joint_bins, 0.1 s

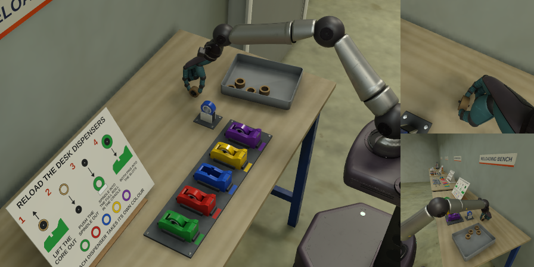R joints 13 54 32 55 -16 48 17, 741 95 32, -19 31 -93, 98 -1 -21, 19, tips 15 23 124, 14 70 126, 6 45 63, -10 43 56, -22 42 51. Torso joints 565. Base. Camera -68 1479 1440, 34 -61 -72, -87 -49 0

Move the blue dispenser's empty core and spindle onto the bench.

128 128 128 128 128 128 128 65 128 126 128 128 130 128 128 128 128 128 128 128 128 128 128 128 128 128 128
